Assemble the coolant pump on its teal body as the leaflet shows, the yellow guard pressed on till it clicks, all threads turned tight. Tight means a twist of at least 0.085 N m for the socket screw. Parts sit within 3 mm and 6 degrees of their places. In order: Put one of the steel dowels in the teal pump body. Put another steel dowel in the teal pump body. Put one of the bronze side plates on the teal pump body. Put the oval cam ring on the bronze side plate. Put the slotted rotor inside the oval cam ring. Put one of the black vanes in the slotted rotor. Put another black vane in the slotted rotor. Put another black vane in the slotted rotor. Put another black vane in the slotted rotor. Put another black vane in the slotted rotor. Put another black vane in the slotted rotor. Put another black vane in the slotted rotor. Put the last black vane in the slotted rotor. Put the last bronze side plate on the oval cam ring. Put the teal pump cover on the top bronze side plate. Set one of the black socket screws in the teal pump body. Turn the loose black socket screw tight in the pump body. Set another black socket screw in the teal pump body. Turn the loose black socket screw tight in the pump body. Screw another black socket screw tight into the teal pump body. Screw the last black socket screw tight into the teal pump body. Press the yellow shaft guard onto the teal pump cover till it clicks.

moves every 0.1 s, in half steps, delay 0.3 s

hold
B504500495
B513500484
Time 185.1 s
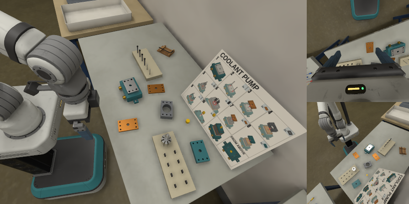C556 R457611308499600500485500599110e371524329

B521499471
B522500466
B515500471
hold
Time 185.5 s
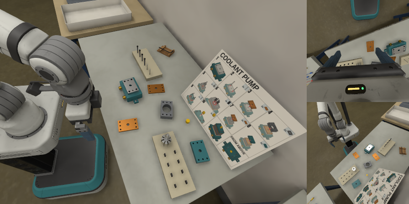C556 R460611306500600500487500599110e373524329

hold
hold
hold
hold
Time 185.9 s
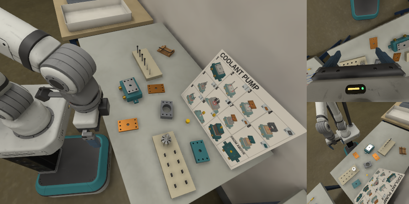C556 R464611302499600500492500600110e380524329

R504504514500500500496 B500500500
R510508530500498500483
R518514552500496500500
R524518570500494500467
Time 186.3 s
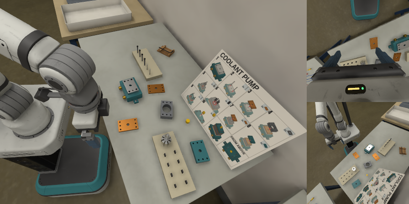C556 R464611302499600500492500600110e380524329

R530522588500490500500
R535526602502488500466
R539530610502486500500
R539530612502484498465
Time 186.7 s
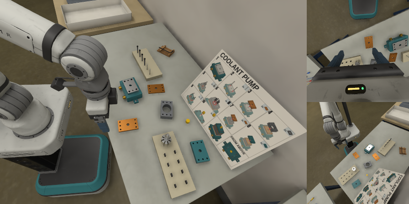C556 R468615315499600499488500599085e382525329

R537530612502484498500
R537530612502484500466
R539530612502482500500
R539530612502482498500
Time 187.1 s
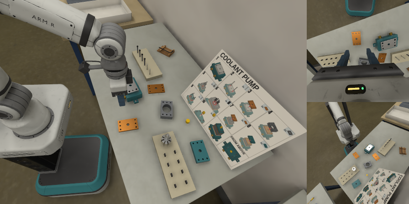C556 R477621339499600500477500597049e390526331

R537528612502482498500
R539528612502482500500
R541530614502484500500
R539532612502484498500
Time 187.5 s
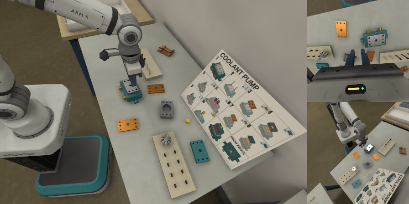C556 R485628363500600499465500594019e403528338

R537534610502484498500
R537540608502484500500
R537550602502486500500
R532558590502488498500
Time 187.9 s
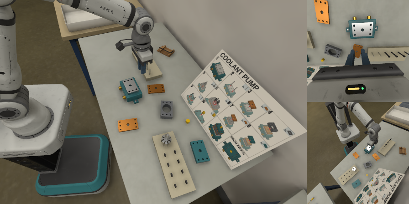C556 R493634387500600500453500588019e416535349

R522558564500492498500
R514556538500494498500
R508544516
R504526504502498500500
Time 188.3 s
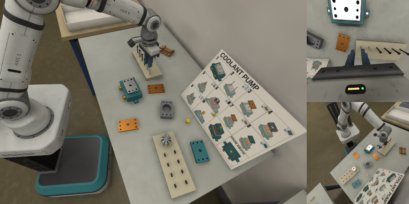C556 R500646408500600500445500584019e428545362

R500512500
R500504500
hold
hold
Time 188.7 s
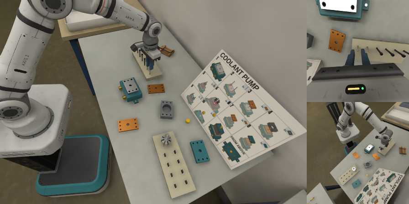C556 R501654411500600500443500582019e433551367

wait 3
R502510500
R504520502
R504526502
R502528502
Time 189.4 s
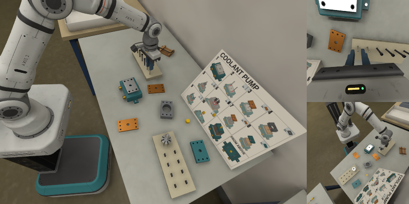C556 R501654411500600500443500582019e433551367

R500526500
R500520500
R498510500
hold
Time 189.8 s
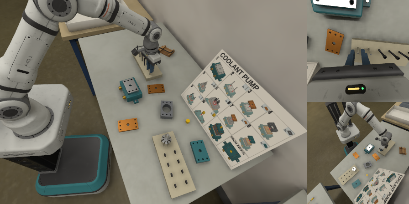C556 R502660412500600500443500582019e435553368

R500500500
R500500500500500500480
hold
hold
hold
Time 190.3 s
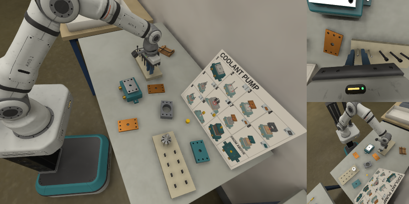C556 R502662412500600500443500582019e436554369

hold
hold
hold
hold
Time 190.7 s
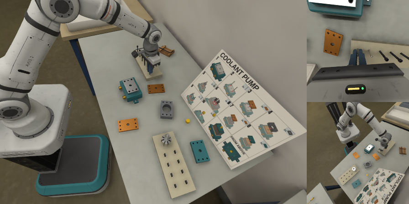C556 R502662412500600500443500582005e436554369

R500484500
R500470498
R498458498
R492454494
R474452482
R454452470
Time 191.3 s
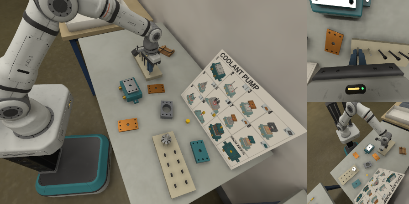C556 R502659412500600500443500582004e435553368

R434456456
R420462446
R416472444
R422482448
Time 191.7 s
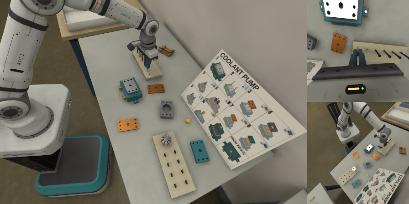C556 R497649408500600500443500582004e428546363

R438500458
R456512470
R474520484
R490520494
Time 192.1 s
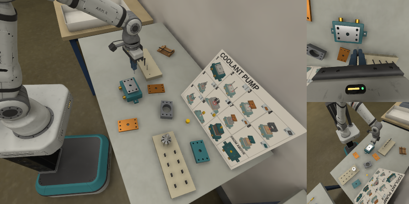C556 R480643397500600500443500582004e413535354

R498514498
hold
hold
hold
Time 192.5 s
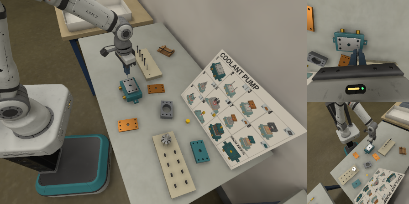C556 R473646392500600500443500582004e410533352

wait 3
R500502500
R502506500
R502508498
R500508498
R498508500
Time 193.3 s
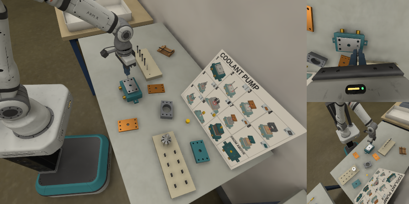C556 R473647392500600500443500582004e410533352

R500506502
R500506500
R500506500
R500506500
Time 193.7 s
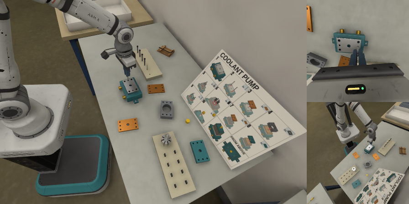C556 R473649392500600500443500582004e411534353

R500508500
R500510500
R500512500
R500510500
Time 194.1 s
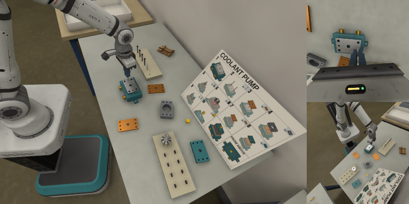C556 R473651392500600500443500582004e412534353

R500508500
R500506500
hold
hold
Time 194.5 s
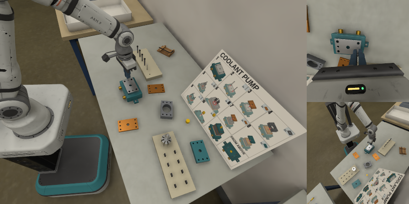C556 R474653392500600500443500582004e413535354

R498502500500500500511
hold
hold
hold
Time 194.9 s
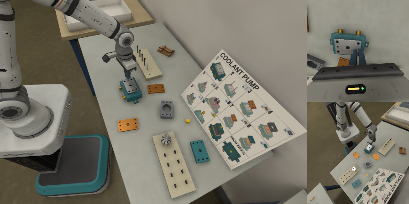C556 R474653392500600500443500582004e414535354

hold
R500498500
hold
hold
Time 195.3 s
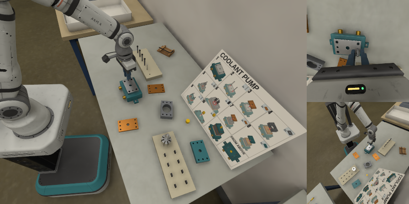C556 R473654392500600500443500582015e414535354

hold
R500484500
R500468500
R502456502
R508454508500500500503
R522464524
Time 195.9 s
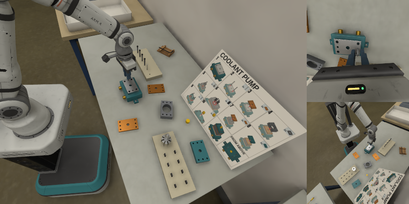C556 R473652392500600500443500582015e413534354

R536480542500500500504
R554496562
R566508576
R570518582
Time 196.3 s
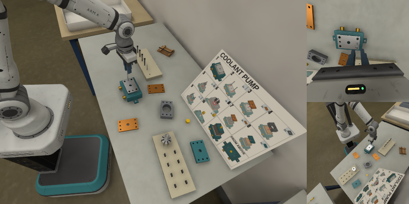C556 R475643394500600500443500582018e410533353

R568528580
R554536564
R540540546
R522534526
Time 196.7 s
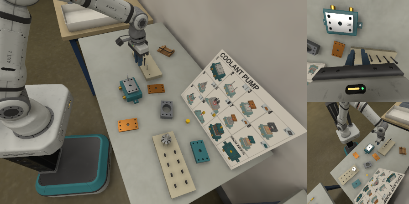C556 R489644410500600500443500582019e422542363

R508526510
R502514502
hold
hold
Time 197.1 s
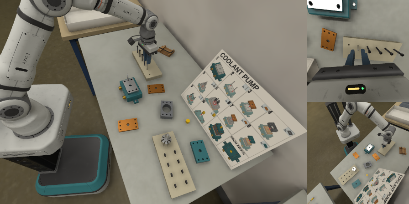C556 R498652421500600500443500582019e431552371

hold
hold
hold
hold
R500510500
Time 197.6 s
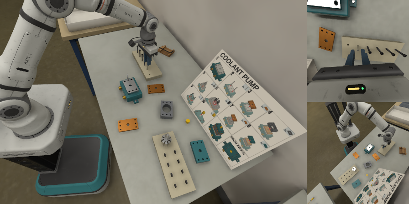C556 R498654421500600500443500582019e432553371

R500520500
R500526500
R500526500
R500524500
R500520500
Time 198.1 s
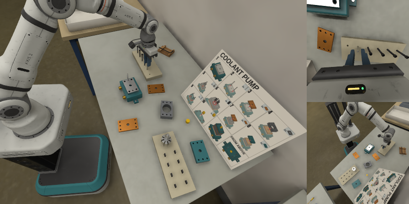C556 R498657421500600500443500582019e433553372

R500512500
hold
hold
R498498500500500500480
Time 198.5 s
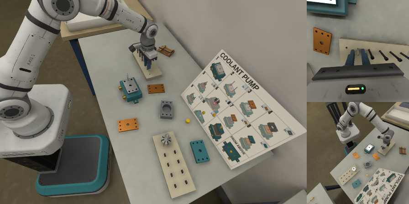C556 R498662421500600500443500582019e434555373

hold
hold
hold
hold
hold
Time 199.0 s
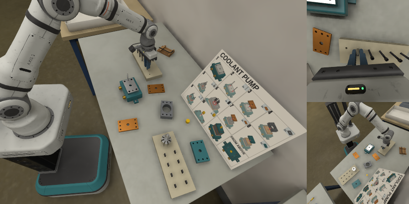C556 R498662421500600500443500582006e434555373

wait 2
R500484500
R500468498
R498456496
R496452488
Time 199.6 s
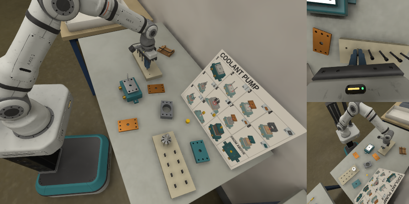C556 R498662421500600500443500582004e434555373

R488450466
R478450442
R468454418
R463460402
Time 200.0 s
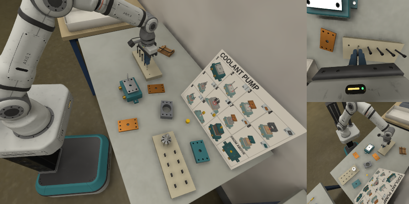C556 R497652419500600500443500582004e431552371

R459466394
R459474392
R463488400
R468502412
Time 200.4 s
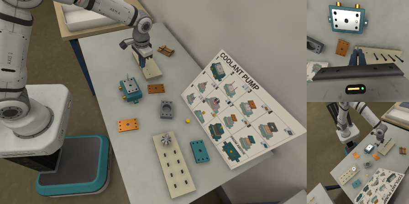C556 R490643400500600501443500582004e422541359

R476520434
R482532456
R490534478
R496528492
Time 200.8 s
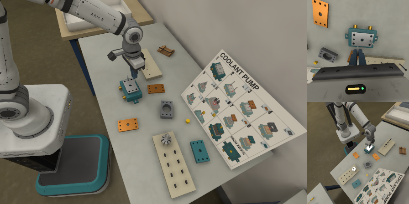C556 R483642380500600501443499582004e412533348

R500514498
R500504500
hold
hold
